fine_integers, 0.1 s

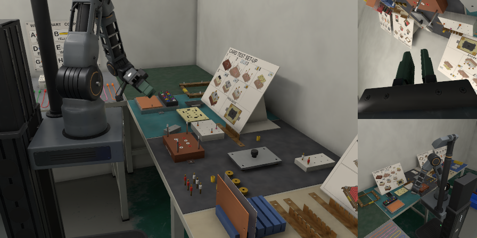R 290 140 176, 60 -69 -41, 37 70 -61, 16. Base. Camera 205 -999 557, 16 90 -40, 98 -17 -1
29042,14034,17580,1230,21444,-9887,1579,0,0,0

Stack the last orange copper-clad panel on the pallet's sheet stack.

29461,11629,17506,3360,21583,-9888,1579,1,2,4
